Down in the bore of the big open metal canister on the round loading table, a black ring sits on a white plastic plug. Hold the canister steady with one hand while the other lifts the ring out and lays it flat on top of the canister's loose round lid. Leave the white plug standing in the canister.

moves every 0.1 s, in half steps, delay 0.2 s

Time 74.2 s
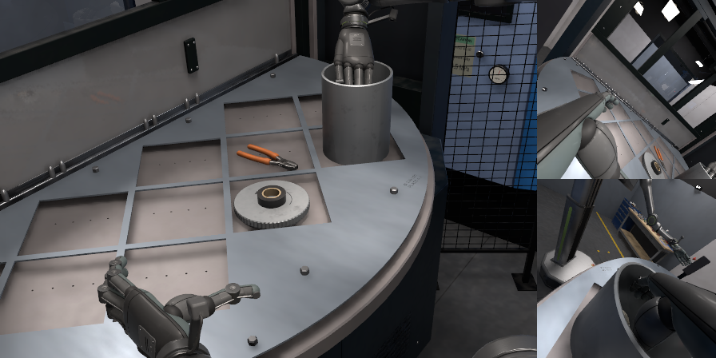C531 R548655587494600497496497400106t512508650i525634642m504629645r488632640l470626619e623588581 L465636412533518593594500466114t518544625i525346625m505345626r485345621l463350598e556625343

Rt504498498i500489502m501493501r499491501l498495503
Rt503502498i500491501m501492500r499490500l498494503 L503498497
Rt502505499i500492500m500491500r500490500l499493503
Rt501507500i500491500m500491500r500490500l500492504
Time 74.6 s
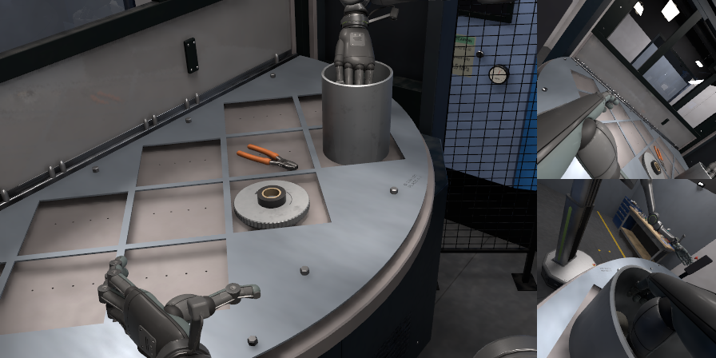C531 R548654585494600499495499400102t516499649i525619649m504619649r485622645l468619625e624587581 L465636412533518593594500466114t518544625i525346625m505345626r485345621l463350598e556625343

R504494495i500490500m500490500r500489500l500493503
R504486498t500505500i500494500m500495500r500495500l500492502
R504474498t500504500i500494500m500495500r500495500l500497501
R504460498t500499500i500499500m500499500r500496500l500498500
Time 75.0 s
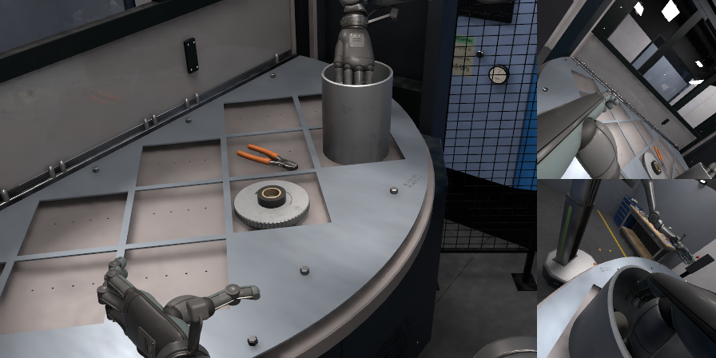C531 R548655584495600500495500400083t518507648i525607649m505607649r485608644l467609629e624586581 L465636412533518593594500466114t518544625i525346625m505345626r485345621l463350598e556625343

R503444497t500515499i500491500m500495499l500499500
R503426497t500501500i500498500m500498500r500499500l500499500
R503408497t500506500i500495500m500497500r500499500
R503392497t500494500i500502500m500500501
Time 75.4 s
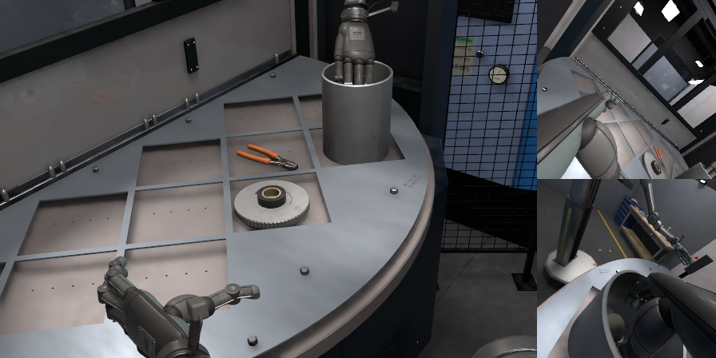C531 R548650585495600501495500400073t518511648i525601649m505602649r485602645l467604630e624582582 L465636412533518593594500466114t518544625i525346625m505345626r485345621l463350598e556625343

R498380496496502502500
R484378497487510502500
R467384498479520503500
R452398497473528503500m500500499
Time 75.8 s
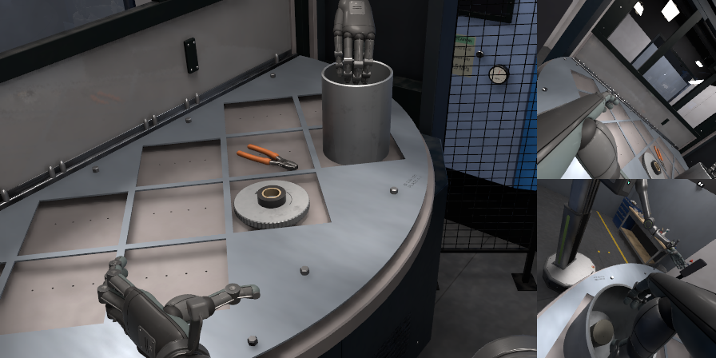C531 R548634585495600500495500400070t518512648i525599649m505601650r485601645l467604630e625567583 L465636412533518593594500466114t518544625i525346625m505345626r485345621l463350598e556625343

R443412498469530505500
R443422498468532506500
R447428496469530508500
R454436494475528507500
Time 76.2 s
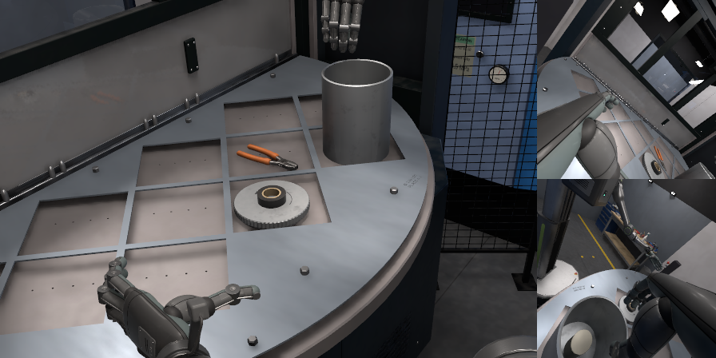C531 R540616584492599488482487402072t518511648i525600649m505601649r485601645l467604630e621562583 L465636412533518593594500466114t518544625i525346625m505345626r485345621l463350598e556625343

R463444494478522507500
R473458495483518507500
R481472497488512505500
R491484498
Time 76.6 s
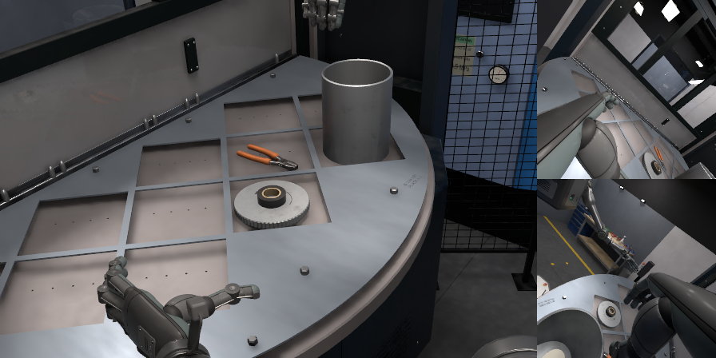C531 R531605583486596475468471410072t518511648i525600649m505601649r485601645l467604630e616564582 L465636412533518593594500466114t518544625i525346625m505345626r485345621l463350598e556625343

hold
hold
R504496495
hold
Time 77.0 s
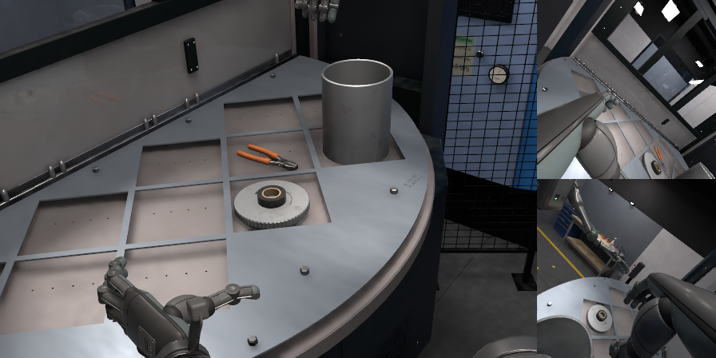C531 R528602583482594470464466413072t518511648i525600649m505601649r485601645l467604630e615565582 L465636412533518593594500466114t518544625i525346625m505345626r485345621l463350598e556625343

hold
hold
hold
hold
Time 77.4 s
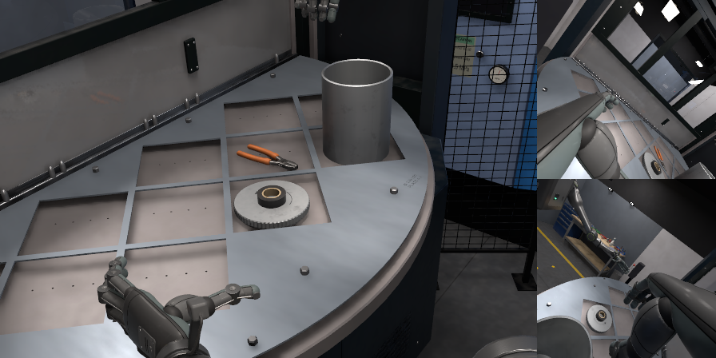C531 R528601583482594470464466413072t518511648i525600649m505601649r485601645l467604630e615565582 L465636412533518593594500466114t518544625i525346625m505345626r485345621l463350598e556625343

hold
hold
hold
hold
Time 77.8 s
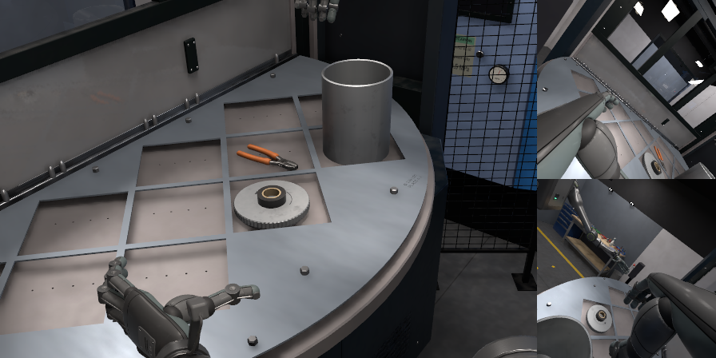C531 R528601583482594470464466413072t518511648i525600649m505601649r485601645l467604630e615565582 L465636412533518593594500466114t518544625i525346625m505345626r485345621l463350598e556625343

done
